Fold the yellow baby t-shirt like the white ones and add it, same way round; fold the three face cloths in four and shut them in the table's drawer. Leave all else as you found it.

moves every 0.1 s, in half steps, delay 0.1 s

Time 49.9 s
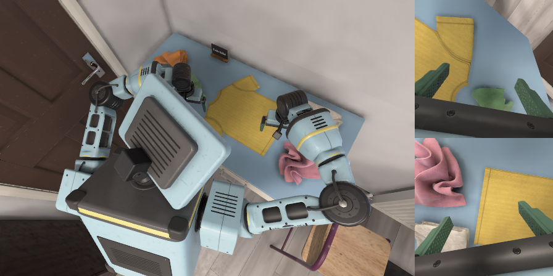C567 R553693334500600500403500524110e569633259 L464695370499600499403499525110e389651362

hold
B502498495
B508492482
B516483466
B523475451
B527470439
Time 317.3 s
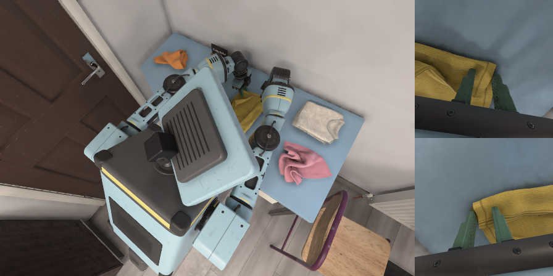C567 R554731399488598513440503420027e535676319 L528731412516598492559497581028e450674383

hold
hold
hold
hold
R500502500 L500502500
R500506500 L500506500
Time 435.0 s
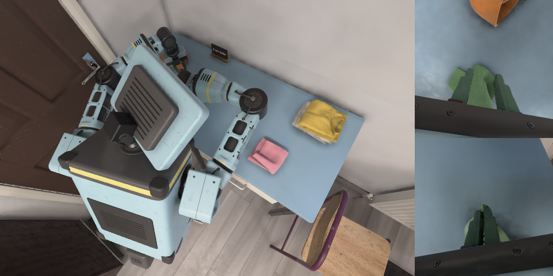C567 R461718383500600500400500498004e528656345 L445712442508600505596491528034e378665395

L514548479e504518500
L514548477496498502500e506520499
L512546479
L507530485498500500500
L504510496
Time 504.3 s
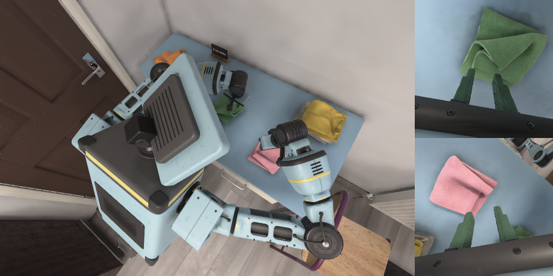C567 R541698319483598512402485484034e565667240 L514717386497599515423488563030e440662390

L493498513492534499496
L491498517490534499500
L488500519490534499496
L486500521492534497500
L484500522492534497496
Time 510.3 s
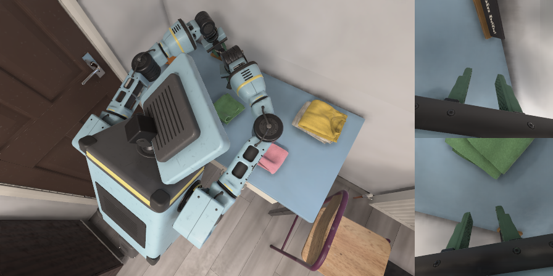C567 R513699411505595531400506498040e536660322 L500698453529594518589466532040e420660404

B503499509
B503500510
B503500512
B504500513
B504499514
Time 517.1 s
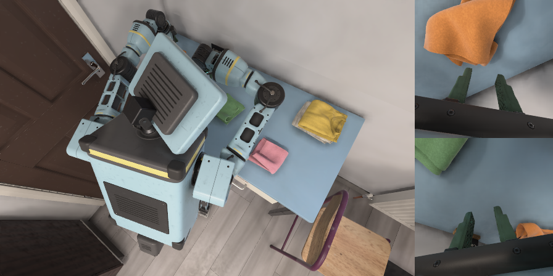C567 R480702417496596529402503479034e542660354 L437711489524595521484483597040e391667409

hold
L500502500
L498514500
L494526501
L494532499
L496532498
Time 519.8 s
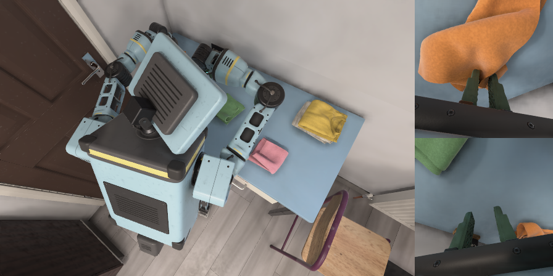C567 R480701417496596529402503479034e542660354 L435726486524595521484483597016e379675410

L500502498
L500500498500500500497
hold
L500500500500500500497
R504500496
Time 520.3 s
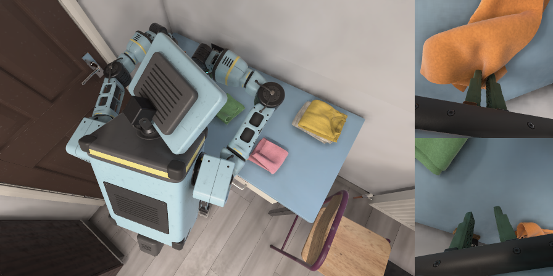C567 R480701417496596529402503479034e542660354 L435726485524595521484483597006e378676411

R520498474498500500500
R538496452496500500500 L502498500
R545496442494498503500 L502488496498500504497
R547496440494498503500 L501476492495500507500
R547496442494500501500e546496452 L503464490493500507500
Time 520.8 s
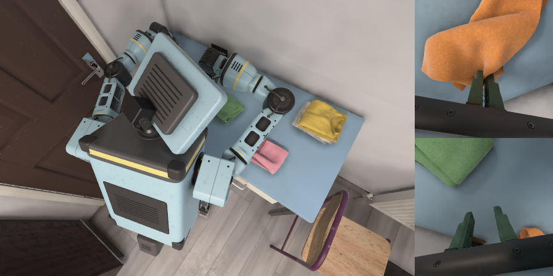C567 R488701407495596526402501478034e550661348 L435724485522595520484483597005e378675411

R545496442494500501500 L505454486495500507500
R545496442 L508454475493500509500
R547496440494498501500 L511454467493498511506
R547496440 L518458456493498511500
R545496442494500501500 L521460448491498511500e508466497
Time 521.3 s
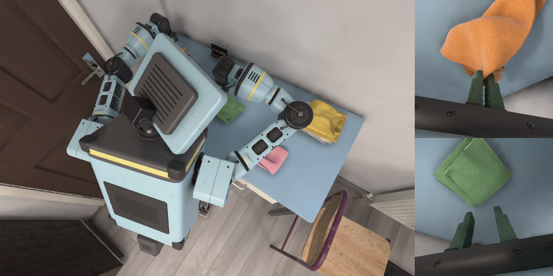C567 R501700391494597522403500477034e562661334 L437713478514598514484488598005e383669410

R545496442494500501500 L523468442491498511500
R545496442494500501500 L525478438493498511500
R545498440494500501500 L524492434499496510500
R547496442494498499500 L524498430505496508500
R547494442494498501500 L523504422509498507500
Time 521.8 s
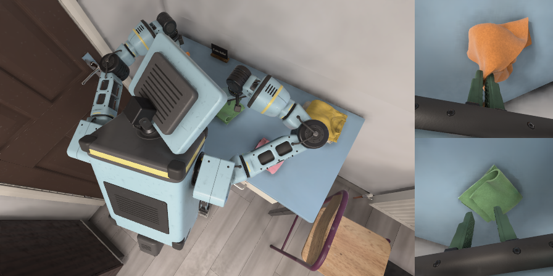C567 R513699375494598518403498477034e571663317 L444707462505599511482490598005e381663410

R541496444e518500430 L523508416509498507500
R527498465 L524510412509496507500
R509500489498500498500 L522512414509496507500e500492500
R500500500 L523516418510498505500e504488498
L525522419514500503500e510494499
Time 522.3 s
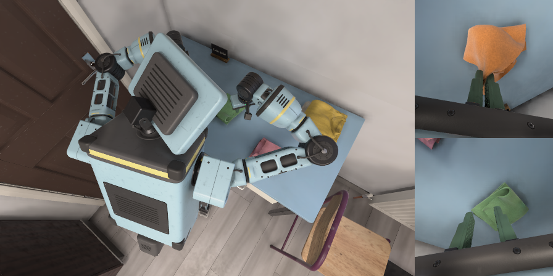C567 R520698366494599516403498477034e575664304 L450709439498598521481479596005e377662410

L525530419516500503500
L525534419516500503500
L521540422516500503500
L520542428514500501500
L514526455508500501500
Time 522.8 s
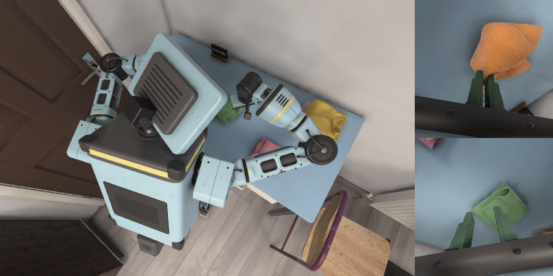C567 R520698366494599515403498477034e575664304 L456718418496593536482464591005e382662409

L505508484
hold
hold
hold
hold
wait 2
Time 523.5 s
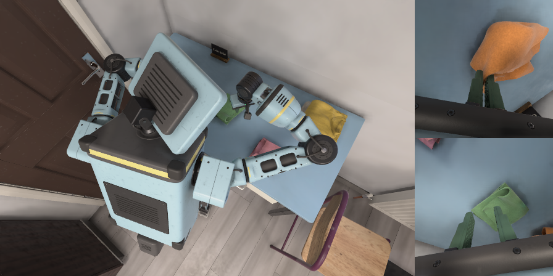C567 R520698366494599515403498477034e575664304 L457720414495593538482462591005e385664409

L500500500502500500500
R498500502502500502500 L500494500
R493498509506496503500 L500468502503500494500
R487496517513492507503 L498438504505502490500e474468498
R482494522519490508500 L497424506505502488500e471456495
R480494522519490508500 L499424506505502488500
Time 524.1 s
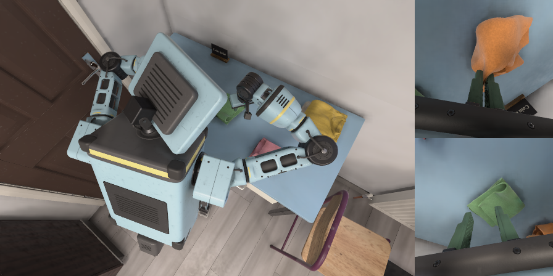C567 R518697369490597522404496473037e575664304 L457711414500592540480461590005e383660409

R482494520517490509500 L498426504507504487500
R482494522519490508503 L499424508507502485500
R482496522519490506500 L499428506507502485500
R482494522519490506500 L501426506507502487500
R482494522519490508500 L501428506507504487500
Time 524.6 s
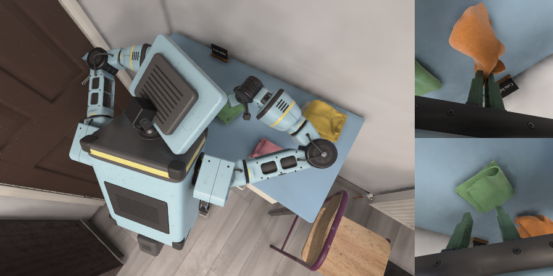C567 R513696374481591536407495463040e576667302 L457692416513588545477458588005e376652407

R482494520517490509503 L499428508507502485500e477472492
R480494520517490509500 L499430508507502485500e477470490
R480494520519490508500 L501430508509502485500
R482496520519490508500 L503432508511502485500
R482492520519492508503 L503428510511500485500
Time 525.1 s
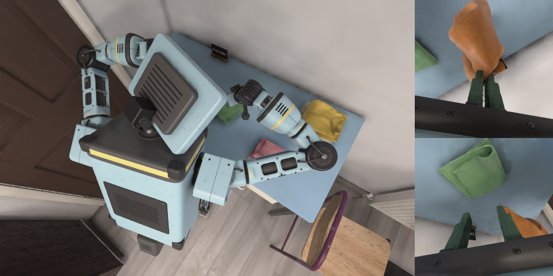C567 R508694380470582548412495454043e576669300 L457672418525582551473456586005e370645405

R482492520517490509500 L503432512511500485500
R482492520517490509500 L503432512511500485500
R482494520519490508500 L503434512511502485500e487478489
R482494520519490508503 L503432512511502485500
R482492520517490509500 L503432512511500485500
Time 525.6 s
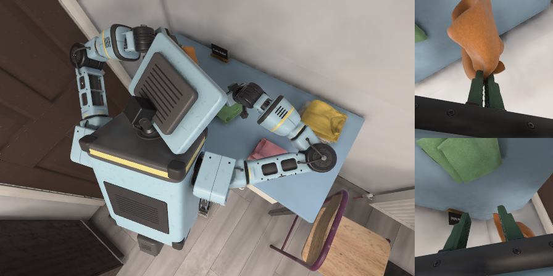C567 R503692385459571558417497445049e577671299 L458654421537573558468452581005e367639403

R482492520517490509500 L505434512511500485500
R482492520519490508500 L507434513511502483500
R483494518517492507500 L505442514511502485500
R489496511510496505500 L503462508
hold
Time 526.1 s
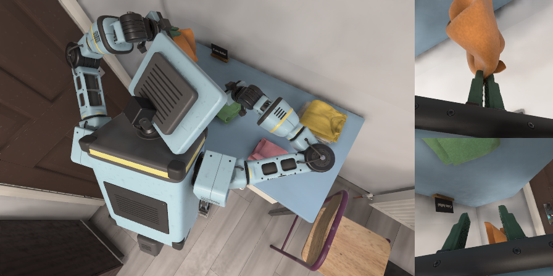C567 R498690390450558564422500438049e577674299 L459637425547562563462449577005e365636401

hold
hold
hold
hold
hold
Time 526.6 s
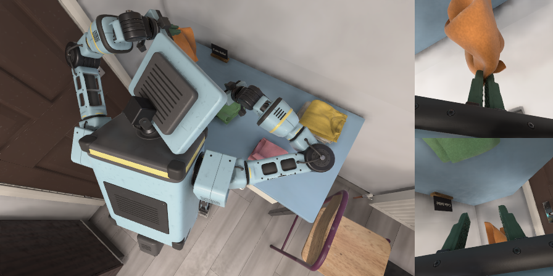C567 R498690390449557564422500438049e577675299 L459637425547562563462449577005e365636401

hold
hold
hold
hold
hold
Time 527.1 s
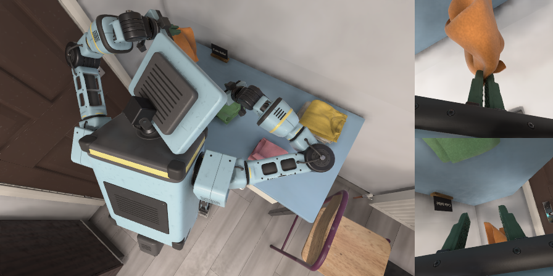C567 R498690390449557564422500438049e577675299 L459637425547562563462449577005e365636401

hold
hold
hold
hold
hold
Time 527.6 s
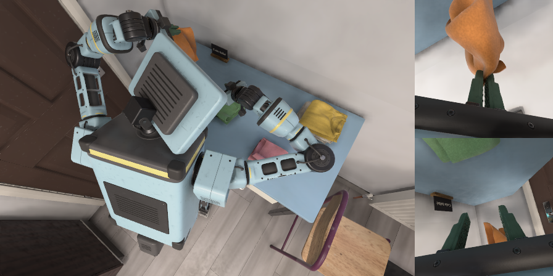C567 R498690390449557564422500438049e577675299 L459637425547562563462449577005e365636401

hold
hold
hold
hold
R500498500504492504500 L501498494500514498500
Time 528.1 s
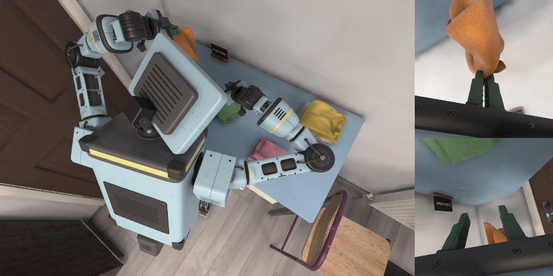C567 R498690390449557564422500438049e577675299 L459637425547562563462449577005e365636401

R500496498507486509500 L505496486500530498500
R502496498509486511500 L505496484502538500500e472518504
R502496500509486513500 L506496481502538500500
R502494500509484513500 L506496481500538500500
R504494498509484511500 L507498483500538500500
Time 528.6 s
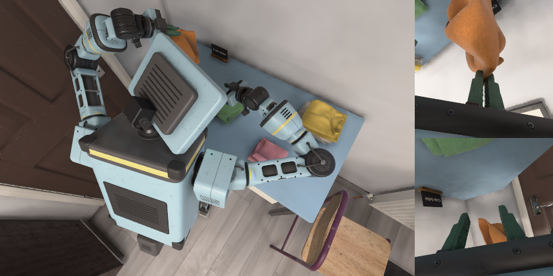C567 R498689390437548561430497429049e577677296 L461636421563561548485449585005e360640402

R504494498509486511500 L507498483500538500500
R502494498507486511497 L506498481500536500500
R502496498507486513497 L508496481500536500500
R502496498509484513500 L508496481500538502500
R502496498509484511500 L508498481500538502500
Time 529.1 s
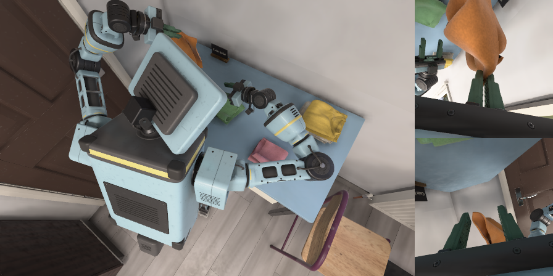C567 R499688389424535554441496420046e577680293 L463635416576561524514449585005e359646404

R502496498509484511500e498510504 L508498481500538500500
R502496498509486511500 L508498481500538500500
R502494498509486511500 L508498481500538500500e519510506
R502494496509484511500 L508498481500538500500
R504496496507484513500 L508498481500536500500
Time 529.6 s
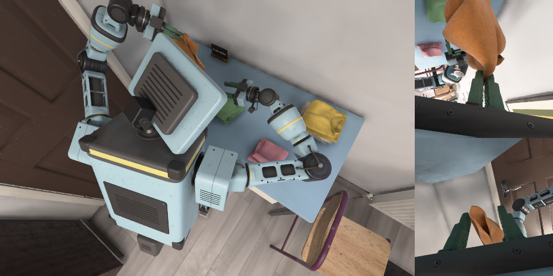C567 R499686389414523545453497412046e577684293 L465634411579561496543449574005e363651406

R504496498507486513500e495530510 L510500481500536500500
R502494498509486511497e491540515 L510498481500538502500
R502496496509484511497 L510498481500538502500
R504496496507486511500e489538515 L508498481500534500500
R504498498505492508500 L505500488500522500500
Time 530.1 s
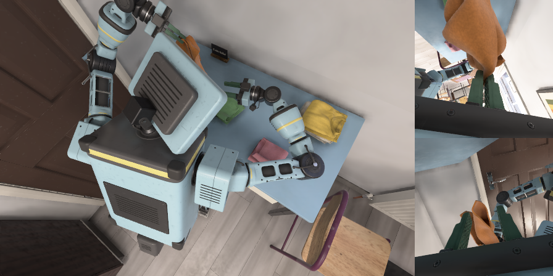C567 R500685388406509534466500406043e575692297 L467634405573562470566449555005e373653408

L502498496
R498498500
hold
hold
hold
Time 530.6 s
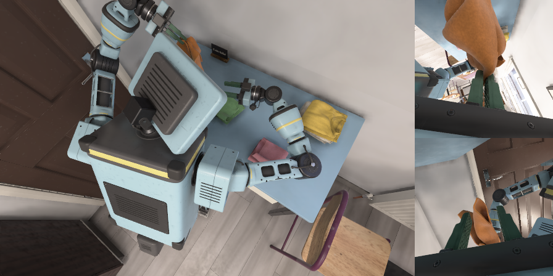C567 R500685388405507532468500405043e574696298 L468633404571561465570449551005e376653408

hold
hold
hold
hold
hold
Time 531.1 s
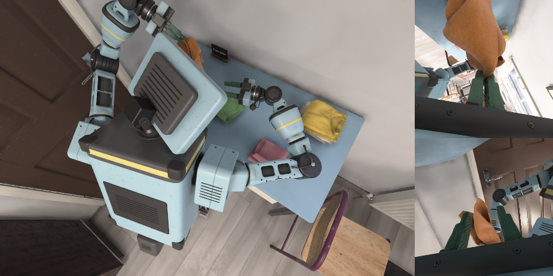C567 R500685388405507532468500405043e574696298 L468633404571562465569449551005e376653408

hold
hold
hold
hold
hold
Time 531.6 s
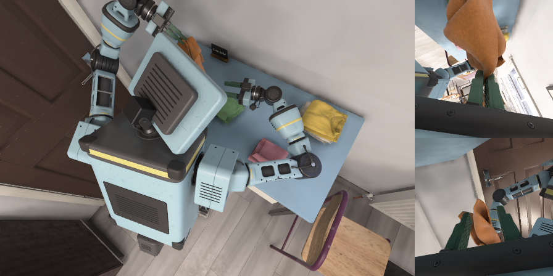C567 R500685388405507532468500405043e574696298 L468633405571562465569449551005e376653408

hold
hold
hold
hold
hold
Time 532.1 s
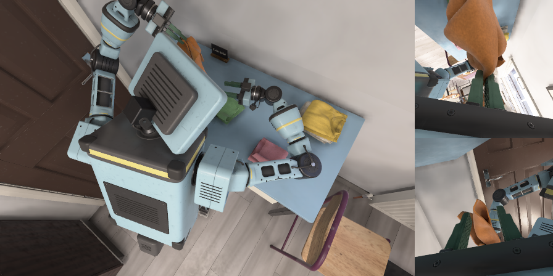C567 R500685388405507532468500405043e574696298 L468633405571562465569449551005e376653408

hold
hold
hold
hold
hold
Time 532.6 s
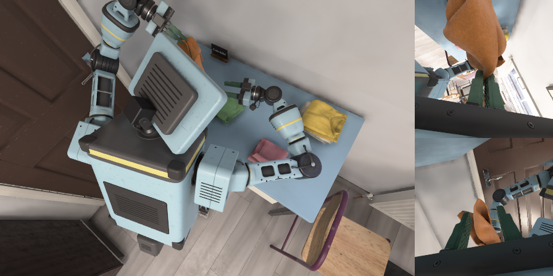C567 R500685388405507532468500405043e574696298 L468633405571562465569449551005e376653408

hold
hold
hold
hold
hold
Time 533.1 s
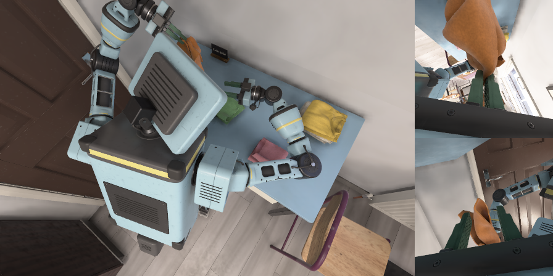C567 R500685388405507532468500405043e574696298 L468633405571562465569449551005e376653408

hold
hold
hold
hold
hold
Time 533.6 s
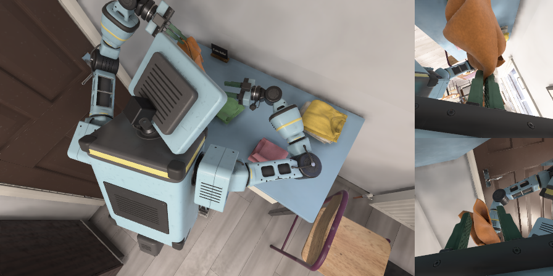C567 R500685388405507532468500405043e574696298 L468633405571562465569449551005e376653408

hold
hold
hold
hold
hold
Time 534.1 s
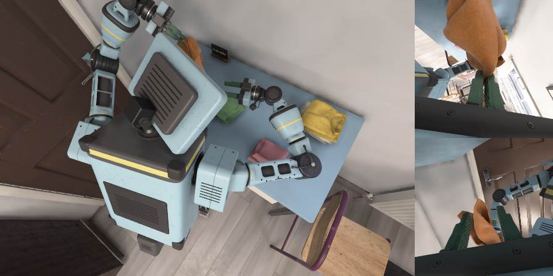C567 R500685388405507532468500405043e574696298 L468633405571562465569449551005e376653408

hold
hold
hold
hold
hold
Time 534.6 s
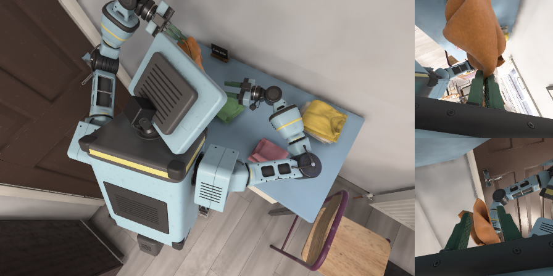C567 R500685388405507532468500405043e574696298 L468633405571562465569449551005e376653408

hold
hold
hold
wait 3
R489496511494494503500e492514527
R478492524488490505500e484526552
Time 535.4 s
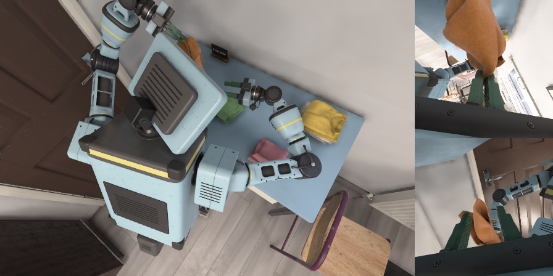C567 R500685388405507532468500405043e574696298 L468633405571562465569449551005e376653408

R472492529486488505500e479530558
R472492525486490505500e477528554
R472494523488490505500
R470494521488490505500
R470496521486490505500
